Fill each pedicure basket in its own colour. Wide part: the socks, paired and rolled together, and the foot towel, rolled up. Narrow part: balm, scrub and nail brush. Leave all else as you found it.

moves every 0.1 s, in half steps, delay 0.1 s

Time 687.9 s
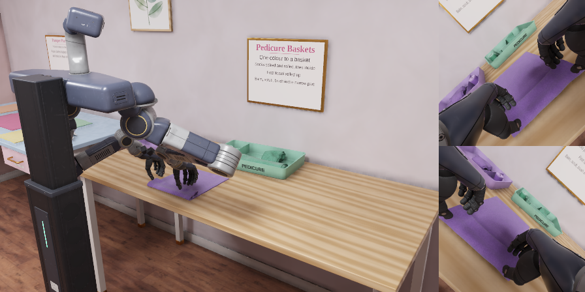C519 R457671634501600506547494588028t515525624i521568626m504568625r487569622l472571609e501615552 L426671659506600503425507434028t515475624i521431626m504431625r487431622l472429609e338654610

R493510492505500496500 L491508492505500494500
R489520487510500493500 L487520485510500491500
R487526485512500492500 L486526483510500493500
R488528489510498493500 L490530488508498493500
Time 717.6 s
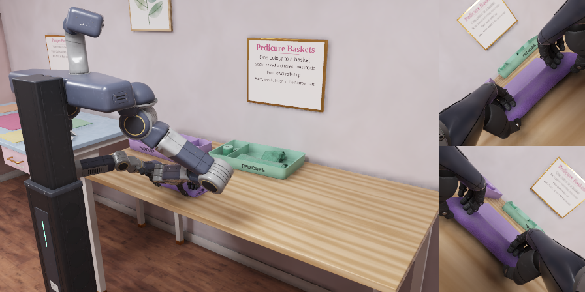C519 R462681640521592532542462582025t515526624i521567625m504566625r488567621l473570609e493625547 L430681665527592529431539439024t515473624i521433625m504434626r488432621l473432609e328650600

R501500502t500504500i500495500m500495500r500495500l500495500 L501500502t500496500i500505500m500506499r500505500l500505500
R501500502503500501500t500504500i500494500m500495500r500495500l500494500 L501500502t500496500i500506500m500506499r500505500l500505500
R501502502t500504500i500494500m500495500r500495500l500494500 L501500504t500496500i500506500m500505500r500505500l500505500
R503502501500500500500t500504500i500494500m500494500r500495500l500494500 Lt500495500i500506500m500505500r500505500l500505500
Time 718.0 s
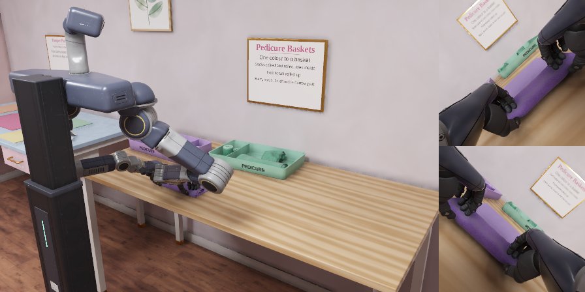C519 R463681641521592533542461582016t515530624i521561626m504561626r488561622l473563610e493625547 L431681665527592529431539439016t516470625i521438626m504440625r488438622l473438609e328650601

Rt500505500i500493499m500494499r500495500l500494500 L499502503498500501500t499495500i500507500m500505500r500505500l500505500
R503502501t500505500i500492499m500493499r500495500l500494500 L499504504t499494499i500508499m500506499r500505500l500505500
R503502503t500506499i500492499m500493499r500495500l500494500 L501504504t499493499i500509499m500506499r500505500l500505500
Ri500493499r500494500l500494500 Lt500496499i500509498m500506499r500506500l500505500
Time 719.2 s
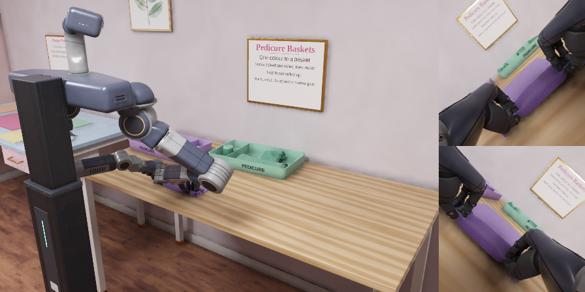C519 R463681642521592533542461582003t515535625i520552626m504553626r487548622l472549610e493625547 L432681666527592528431539439001t516465624i520448626m504449625r487452622l472451609e329650602

Rt503525490i501485494m500492496
Ri501485494 Lt501475490m501506497
L497504503i498515494
R502502499497500503500t501525490 L497502503497498503500
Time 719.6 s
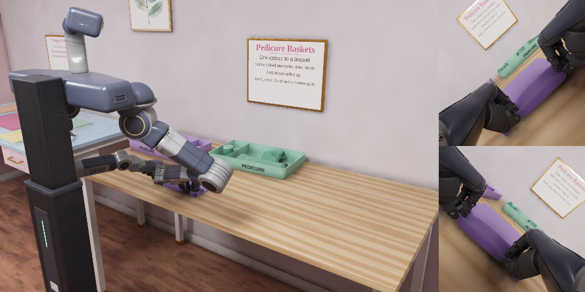C519 R463681642521592533542461582002t517535625i523551626m504551625r487547622l472549610e493625547 L432681666527592528431539439000t517465625i521450626m504451624r487453622l472451609e329650602

R504498501495500504500 L499500504495498506500
R505494503491502505500m501493497 L500496506492500509500
R506490505488502508500 L500490506490500509500
R508488504488502508500 L500488506490500509500
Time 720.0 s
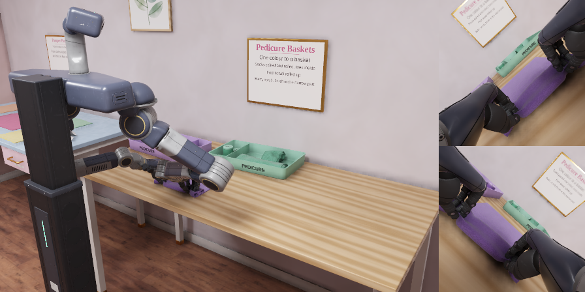C519 R463680642517594529543467584001t516535625i522552626m504551625r487547622l472549610e494624547 L432680667523594524429533437000t516465625i520450626m504451624r487453621l472451609e331651603

R505486503490500507500t502525490m501493497 L499486504490500509500
R503486501490500507500 L499484504488500508500
R503486501488500508500 L501484504488500508500
R503486503488500508500 L501484504490500509500
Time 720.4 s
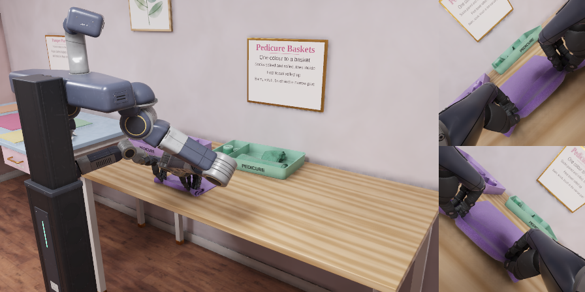C519 R464678642512597522545475586000t516535625i522552626m504549625r487547622l472549610e497621549 L432678667517597517428524435000t516464625i520450626m504451624r487453621l472451609e336653607

R503484503488500508500t502525490 L502484506490498509500
R504486505488500508500 L502486508488500510500
R506488506490500507500 L505488509488500508500
R509490510490500507500 L506490511490500507500
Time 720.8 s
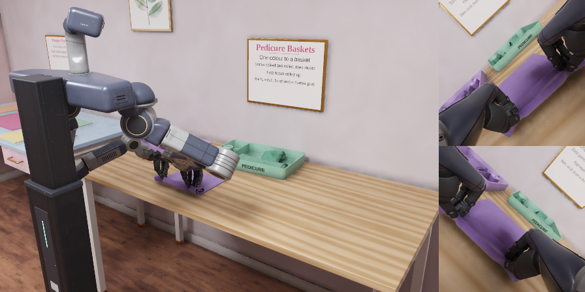C519 R465675643505599512547487588000t516535625i522552626m504549625r487547622l472549610e499617553 L433675668510599507426512434000t516464625i520450626m504451624r487453621l472451609e343655612

R510492512488500510500 L508490512490500509500
R511492513488500508500 L509492514488500510500
R511492513490500507500 L509492514488500508500
R511492513490500507500e511476522 L509492514490500507500
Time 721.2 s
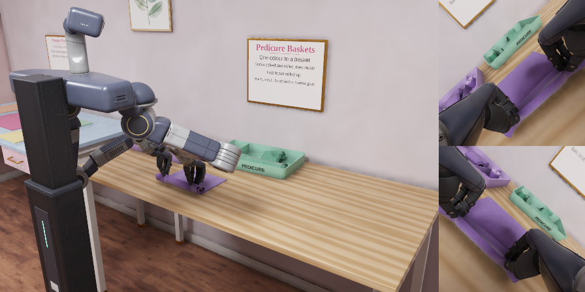C519 R467673646499600503547498588000t516535625i522552626m504549625r487547622l472549610e501613557 L435673671503600499426502433000t516464625i520450625m504451624r487453621l472451609e350655619

R510490512490500509500e509474522 L509492514490500509500
R510490512488500508500 L509492514488500510500
R511492513488500508500 L509490514488500508500
R511494513490500509500 L509492514490500507500
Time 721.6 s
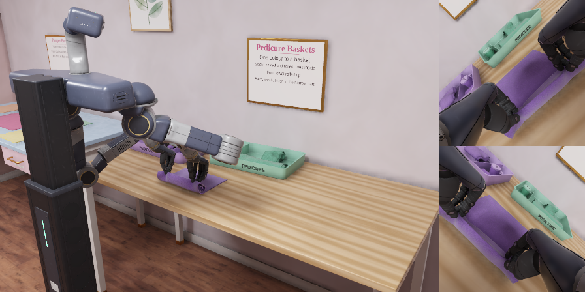C519 R468672648493600496547507588000t516535625i522552626m504549625r487547622l472549610e503608561 L437672673497600492426493433000t516464625i520450625m504451624r487453621l472451609e358655626

R512496513490500509500 L509496516490500507500
R513500515490500507500 L511500515490500507500
R514502517490500507500 L512502517490500509500
R514504517488500508500 L512502517488500510500
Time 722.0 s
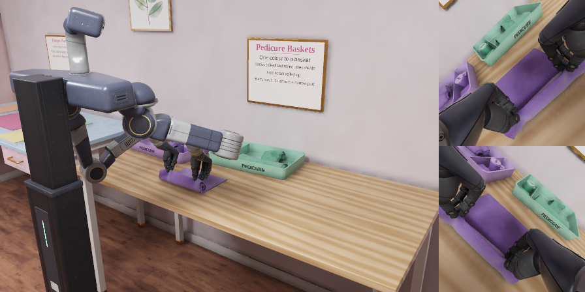C519 R471671652485598487546518587000t516535625i522552626m504549625r487547622l472549610e504606565 L440671677491598483427481434000t516464625i520450625m504451624r487453621l472451609e365653632

R514504517488500508500 L512502517488500508500
R514504517490500507500e498490526 L512504517490500507500
R514504517490500507500e498490526 L512504517490500507500
R516508518490500507500e494496527 L512508519490500507500
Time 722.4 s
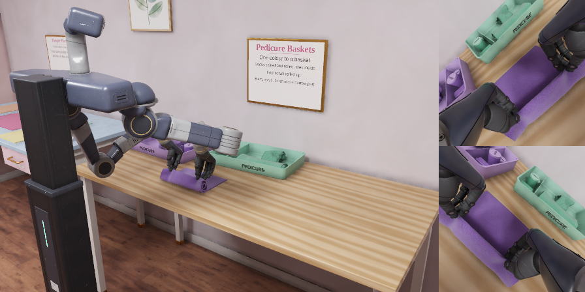C519 R474672656479595479544529585000t516535625i522551626m504549625r487547622l472549610e503604571 L442672680484595474429471436000t516464625i520450625m504451624r487453621l472451609e372649638

R516514518490500509500e492500528 L512514519490500507500
R513518515490500507500e490506526 L512518517492500507500
R510520512493500504500e490510522 L509520514494500506500
R507518508495500504500 L506516511495500504500
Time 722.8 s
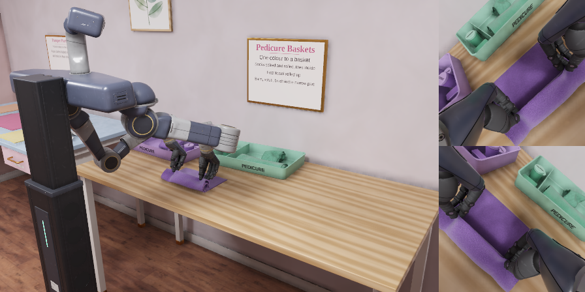C519 R477675659473592471542538582000t515535625i522551626m504549625r487547622l472549610e502604576 L445675684478592467431462439000t516464625i520450625m504451624r487453621l472451609e377646643

R506512506 L504510507
R503504501498500501500 L501504504500500500500
L498500501500500500500
hold
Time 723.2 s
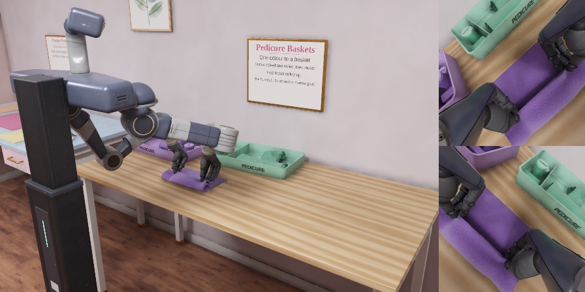C519 R478677661472591469541540582000t515535625i522551626m504549625r487547622l472549610e500605579 L446678685477591465431460440000t516464625i520450625m504451624r487453621l472451609e379645645

hold
R503500501 L499500503
R503500503 L501500504
R503500503 L502500506
R503500503 L501500504
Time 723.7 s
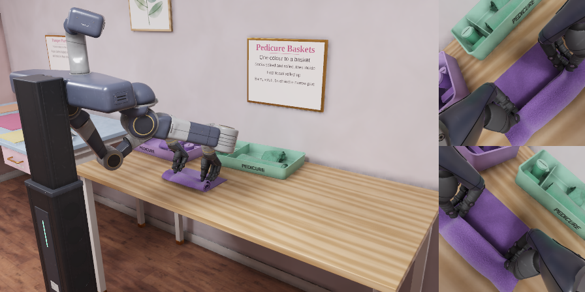C519 R478678661472591469542540582000t515535625i522551626m504549625r487547622l472549610e500605579 L447678686477591465431460440000t516464625i520450625m504451624r487453621l472451609e380644645

hold
R499500498
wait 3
R502498499 L501498502l500499500
R503496501t501517494i499493497m500501499r499506501l499505500 L501496504t500483494i500507497m500499500r500495501l499494501
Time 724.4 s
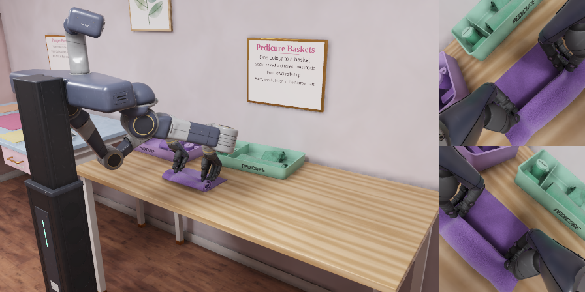C519 R479678662472591469542540582000t515535625i522551626m504549625r487547622l472549610e500605580 L447678686477591465431460440000t516464625i520450625m504451624r487453621l472451609e380644646

Rt500502498i499507500m500512500r500510500l498516501 L501496504501502497500t499499498i501492500m500488501r500489500l498486501
Rt500491500i499516501m500517501r499521501l499523500 Lt499510500i501483501m500481501r499480500l500480500
R499498498t500487500i499517499m500514499r500514500l501517500 L497498499500500500500t498513500i501483500r500484500
R499498498502502499500i500514499m500511500r501508499l502508499 Lt499514501i500484499m500488501r501491500l501492499
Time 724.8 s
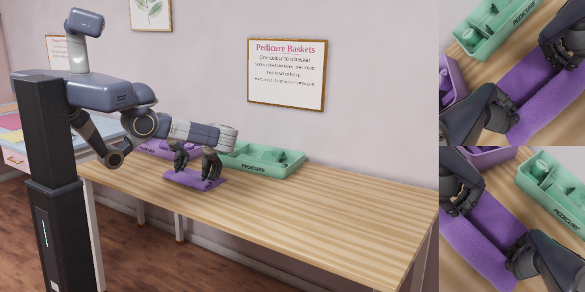C519 R479677662472591469542540581007t515536623i521558626m504559625r487557622l470563610e500605580 L448677687478591466430461440007t516464624i521444626m504442625r487443622l471439610e380644646

Rt500494500i500506499r501506499l502502499 Lt500506500i500494499m500495500r501494500l501495499
Ri500501500m500503501 Lt500501500m500498500
Li500501500r500497500
Rr500501500 Ll500499500
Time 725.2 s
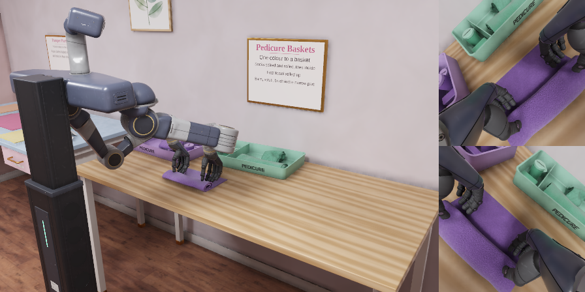C519 R480677662472591470542540581031t515524624i521570625m504569625r488569621l473571609e500605579 L448677687477591466431460440032t515477624i521430625m504430625r488431622l472429609e380644646

hold
hold
R498492501503498497500t500497500i500504500m500504500r500504500l500504500 L500492500503500497500t500504500i500496500m500496500r500496500l500496500
R499484503505498494500 L501484502506500494500
R499476504508500493500 L501478504508500493500t500503500m500497500
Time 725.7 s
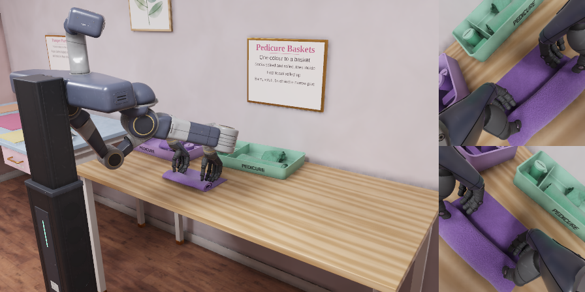C519 R480677662473592471542539582032t515523624i521570626m504570626r488570621l473572609e500605579 L448677687478592467430461440032t515477624i521430625m504430625r488429622l472427609e380644646

R502474506512500490500 L501476504510500493500
R498480501513500489500 L497480499513500489500
R494486494513498489500e507492483 L493486492513500489500
R489490487513500489500e508494479 L490492488513500489500
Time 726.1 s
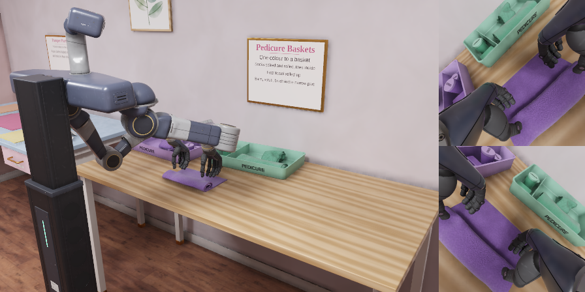C519 R480672663479595478544529585037t515521624i521573626m504573626r488574621l473575609e502603577 L448672688484595474428471437038t515479624i521427625m504427625r488426622l472424609e378645644

R489492485513500489500 L489494487513500489500
R487496485512500490500 L487494485512500490500
R488496487512500490500 L488494487512500490500
R488496487513500489500 L488496487513500489500
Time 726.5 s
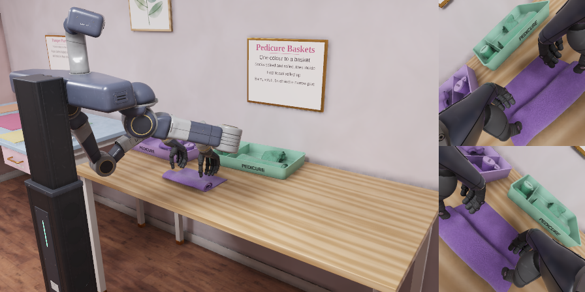C519 R479671661486598487546518587037t515521624i521573626m504573626r488574621l473575609e503603572 L447671686491598483427481435038t515479624i521427625m504427625r488426622l472424609e372649639

R488494487513500489500 L489494487513500489500
R489494485512500490500 L489494485513500489500
R489494485512500490500e501506483 L488494487512500490500
R487496485513500489500e501506483 L488496487512500490500
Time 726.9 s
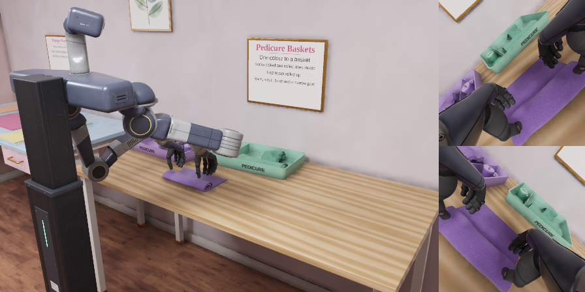C519 R477670659494600497547505588037t515521624i521573626m504573626r488574621l473575609e503605567 L445670684500600494426495433038t515479624i521427625m504427625r488426622l472424609e366652633

R488496487513500489500e498512482 L488496487513500489500
R489496487512500490500 L489496485513500489500
R488494487512500490500 L489494485512500490500
R487494485513500489500 L488496487512500490500
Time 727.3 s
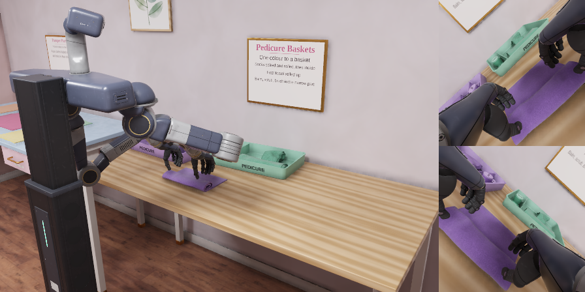C519 R475669656502600507547493588037t515521624i521573626m504573626r488574621l473575609e503607563 L443669681507600503426508433038t515479624i521427625m504427625r488426622l472424609e359654627

R487496485513500489500 L488496487513500489500
R490496488512500490500 L489496487512500492500
R491496490508500493500 L492496488510500493500
R493496492507500496500 L494496494506500494500
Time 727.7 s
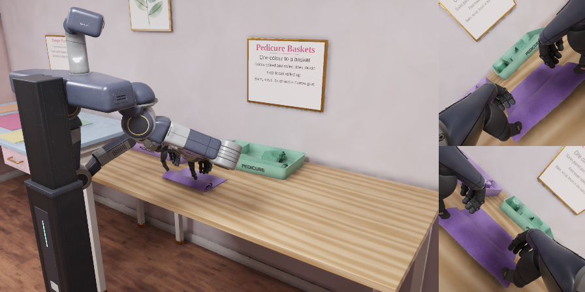C519 R473668654509598517546481587037t515521624i521573626m504573626r488574621l473575609e502612558 L441668679514598512427519435038t515479624i521427625m504427625r488426622l472424609e352655620

R494498494505498496500 L494498495505500496500
L495498497
hold
hold
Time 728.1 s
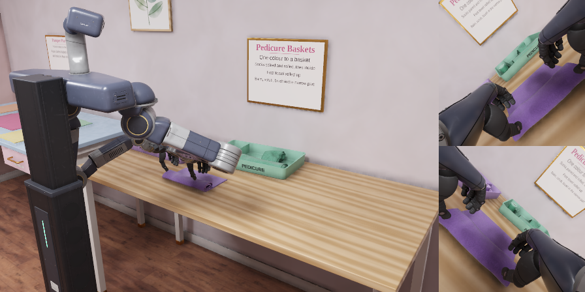C519 R472668653512597521544476586037t515521624i521573626m504573626r488574621l473575609e501614556 L440668678517597516427524435038t515479624i521427625m504427625r488426622l472424609e349655618

hold
R497504497503502497500t500498500i500501500m500501500r500501500l500501500 L497504497503500497500t500501500i500499500m500499500r500499500l500499500
R494508494506502494500 L493508492505500494500
R490514488508500493500 L490514488508500493500
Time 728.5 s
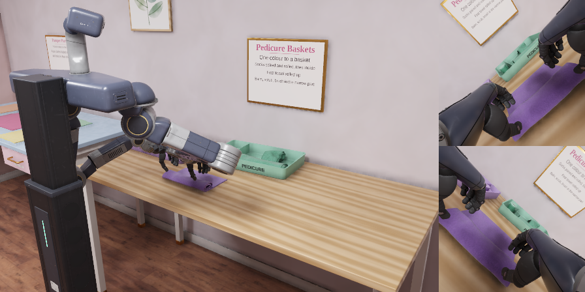C519 R472669653513597522545474586039t515520624i521574626m504574626r488574621l473576609e501614556 L440668677518597518428525436039t515480624i521426625m504426625r488426622l472424609e349655617

R489518487510500493500l500501500 L489520487512498492500
R490526488512502492500e485526486 L490526488512498490500
R491532492512502490500 L493532492510500491500
R495534497508500493500 L497534497508500493500
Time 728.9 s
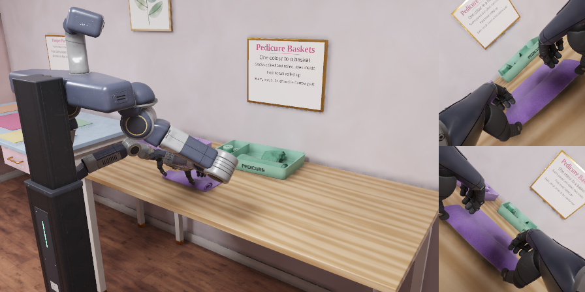C519 R470673651519594530544465583040t515519624i521574626m504574626r488575621l473577609e498620552 L439673675524594525430535438040t515480624i521426625m504426625r488425622l472423609e342655611

R498530501505500496500 L499530498507500496500
R500524500503500497500 L498524501505500496500
R500518500503500497500 L498516501
L497508499
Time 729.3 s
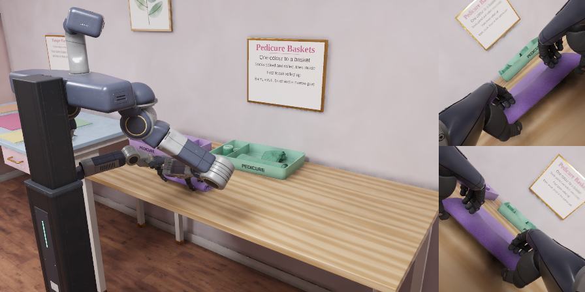C519 R470679651522592533542460582040t515519624i521574626m504574626r488575621l473577609e495624551 L439679676527592529431540439040t515480624i521426625m504426625r488425622l472423609e338654608

L499502498
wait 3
R499500498 L497500499
R499502498 L498502501
R500502500
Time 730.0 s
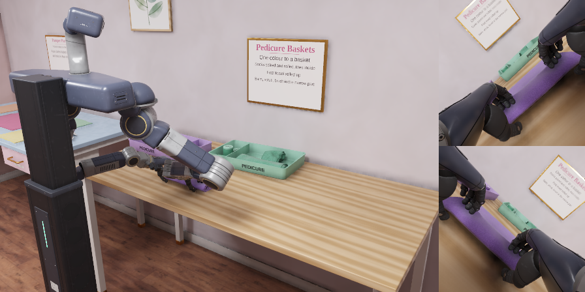C519 R470680651522591534542460581040t515519624i521574626m504574626r488575621l473577609e494625551 L439680675527592529431540439040t515480624i521426625m504426625r488425622l472423609e338654608

R498502501
R498504501 L500500500
L500502500
hold
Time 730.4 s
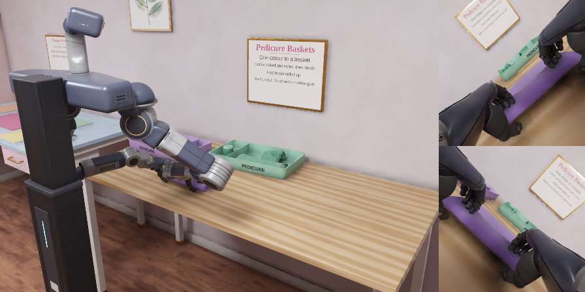C519 R470681651522591534542460581040t515519624i521574626m504574626r488575621l473577609e494625551 L439680676527592529431540439040t515480624i521426625m504426625r488425622l472423609e338654608

hold
Rt500503501i500495500m500495500r500496500l500496500 Lt500496500i500504500m500504500r500504500l500505500
R501502502t500504501i500494500r500495500l500495500 Lt500495500i500505500m500505500r500505500l500506500
Rm500494500l500495500 L501500502i500505500m500505500r500505500l500506500
R503502501t500505500i500494500m500494500r500495500l500495500 L501500502t500496500i500505500m500505500r500505500l500505500
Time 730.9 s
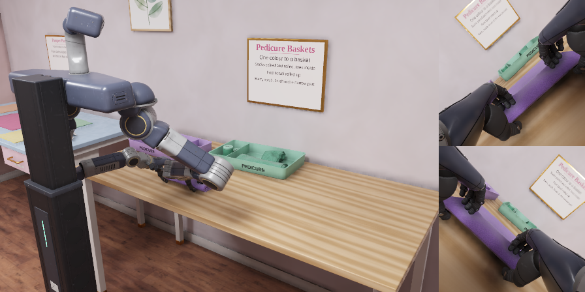C519 R470681651522592534542460581034t515522624i521571626m504571626r488572621l473574609e494625551 L439681676527592529431540439034t515477624i521428625m504429625r488428622l472427609e338654608

R501502502t500505500i500494500m500494500r500495500l500495500 L501500502t500496500i500505500m500505500r500505500l500505500
R501500502t500505500i500494500m500494500l500495500 L501500502t500496500i500505500m500505500r500505500l500505500
R501500502t500505500i500493500m500494500r500495500l500495500 Lt500496500i500506500m500506500r500506500l500505500
R503502501t500505499i500492499m500493499r500495500l500495500 L499502503t500496500i500506500m500506500r500506500l500505500
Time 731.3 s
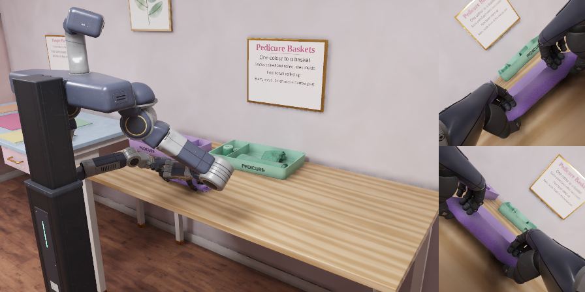C519 R471681652522591534542460581023t515527625i521566626m504566626r488566621l472568609e494625551 L439681676527592529431540439024t515473624i521433626m504434626r488434622l472433609e339654609

Rt500505500i500492499m500493499r500495500l500495500 L501502502t500496500i500506500m500506500r500506500l500505500
R500502500t500506500i500491499m500493499r500495500l500495500 L501502502t500495500i500507499m500507499r500506500l500505500
R501502502i500497499m500493499r500495500l500495500 L499504503500500500500t500495500i500508499m500507499r500506499l501505500
R503504501t500508499m500493499r500495500l500495500 L499506503t500494500i500508499m500507499r500506499l501505500
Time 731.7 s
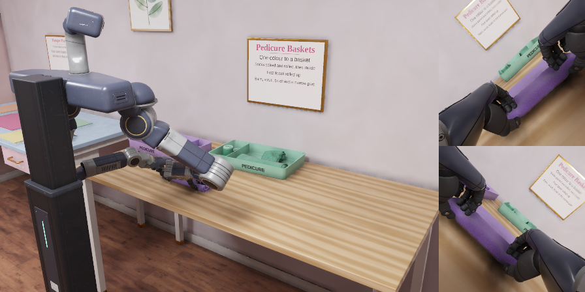C519 R471681652522591534542459581016t515530625i521561626m504561626r488561622l472562609e494625551 L440681677528591529431540439017t515470625i521438626m504438626r488440622l472439609e339654609

Rt500505499i500497499m500497499r500494500l500494500 L499506503t499493499i500507499m500507499r500506499l500505500
R502502499t500513496i499491498m500496498r500493500l500495500 L499504503501500502500t499495499i500503499m500503499r500506500l500505500
R503502501498498501500t501521493i499486497m500494497l500496500 Lt500487496i499507498m501505498r500505500l500504500
Rt502526489i499484494m500492496 L498506501t501479493i499511496m501507497r500504500l500503500
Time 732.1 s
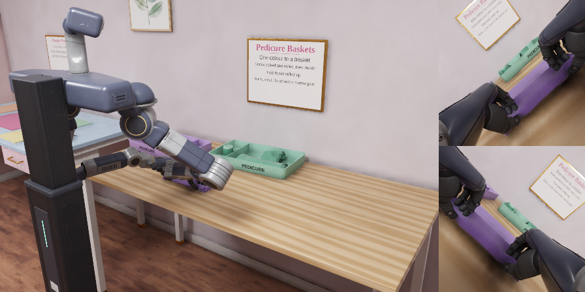C519 R472681653522591534542459581012t516532625i521560626m504559626r487555622l472555609e494625551 L440681678528591530431541440009t516467625i521443626m503443626r487446622l472445609e340654610

Rt501522491r500497499 Lt501475490i499514495m501508496
R499504498500502500500i499487495
Rt501520492 Lm500506497
hold
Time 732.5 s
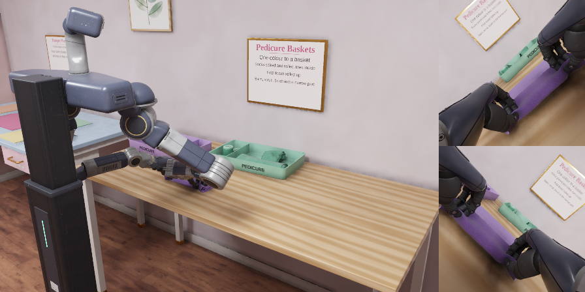C519 R472681653522591534541460582002t517539623i521556625m504556625r487553622l472553609e494625552 L441681678528591530431541440001t516460623i522444626m504445625r487449622l472448609e340654610

Rm501494498r500497499l500499500 Li498514495l500501500
Lr500502500
hold
Rt501521492 Lm501506498
R502504499i499486495 L496506501t502480492
R502502499497500503500m500493497 L496504501497500503500
R503498501495500504500t501521491r501497499l501499500 L497500503493500504500i499515494m500507497
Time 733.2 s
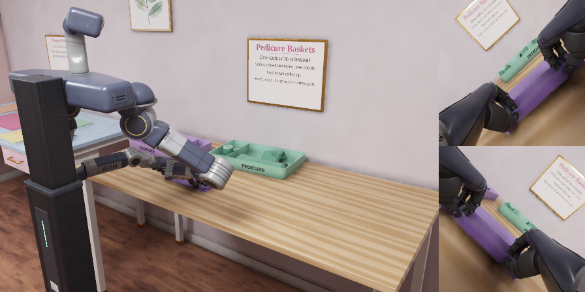C519 R472681653522591534541460582002t517539624i521556626m504556625r487552622l472552609e494625552 L441680678528591530431541440000t516460623i521444626m504446625r487450622l472449609e340654610

R504494501491502505500i500485494 L497496505492500507500l500501500
R504490501490502507500 L497494505490500509500r500502499
R505488503488500508500l500499500 L499490504488500510500
R503488503488500508500r500498500 L499488504488500510500
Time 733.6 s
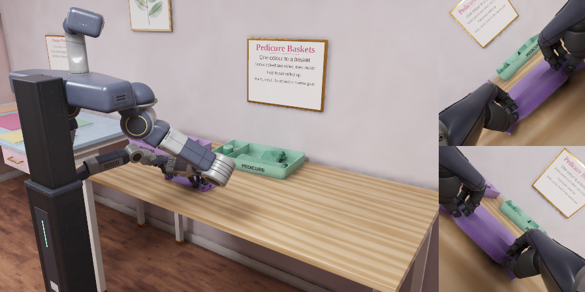C519 R472680653519594530543465583002t517539624i521556626m504555625r487551622l473551609e496622553 L441680678525593526430536438000t516460624i521444626m504446625r487451622l472450609e342655612

R503486503490500507500 L499486504490500509500
R503486501490500507500 L499486504490498509500
R503484501490500507500 L499486504490498507500
R501486502490502509500 L501486502490500507500
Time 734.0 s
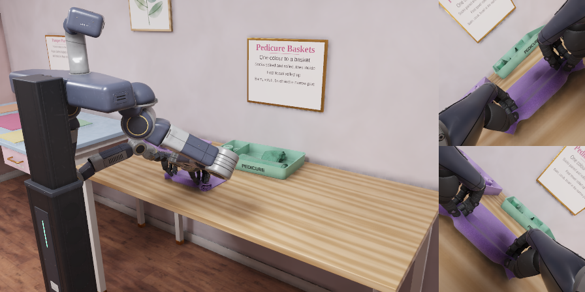C519 R473677654512597521545476586002t517538624i522555626m504555625r487549622l472551609e499618556 L441677679517597517428524436000t516460624i521444626m504446625r487452622l472450609e347655616

R501486504488500510500 L501486504490500509500
R504486505488500508500 L502486506488500510500
R506488506490500507500e513470521 L505490509488500508500
R507490510490500507500 L506490511490500507500
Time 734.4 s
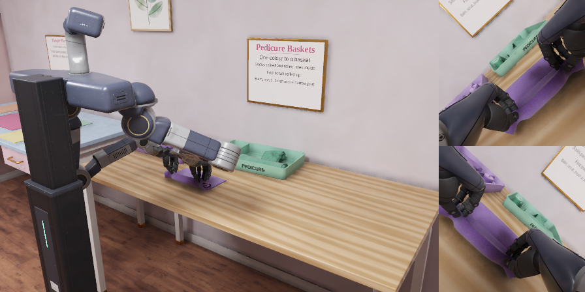C519 R473674655506599513546486588002t517538624i522555626m504555625r487549622l472550609e501613560 L442674679511599509426514434000t516460624i521444626m504446625r487452622l472450609e353655621

R510490512490500507500 L508490512490500509500
R510492512490500507500 L509492514490500509500
R511492513490500507500 L509492514490500507500
R511492513488500508500 L509490514488500508500
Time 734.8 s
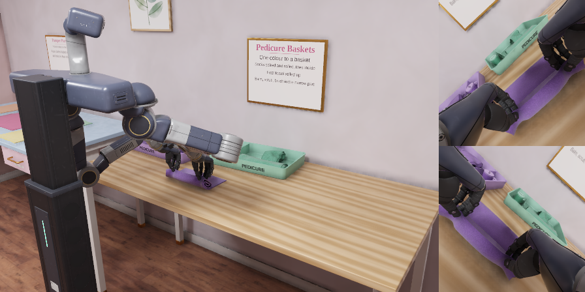C519 R475673657500600505547496588002t517538624i522555626m504555625r487549622l472550609e503607564 L444673682505600501426504433000t516460624i521445626m504446625r487452622l472450609e360654627

R511492513488500510500 L509490514488500508500
R511490513490500509500 L511492513490500507500
R512490513490500507500e503476522 L511492513490500509500
R512492513490500507500e501478523 L509492514490500509500
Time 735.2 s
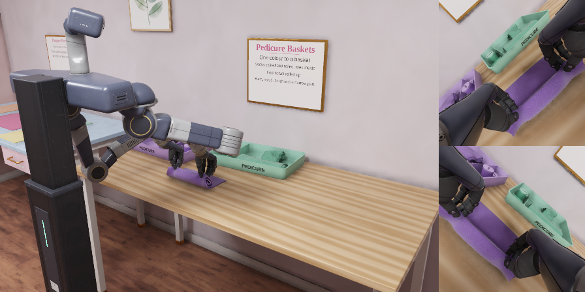C519 R477671660493600497547506588002t517538624i522555626m504555625r487549622l472550609e504603568 L446671684499600492426494433000t516460624i521445626m504446625r487452622l472450609e367652634

R511494513490500507500e499482523 L509494516490500507500
R511498515490500507500 L509496516490500507500
R512502517490500507500 L512500517490500507500
R514502517490500507500 L512502517490500507500
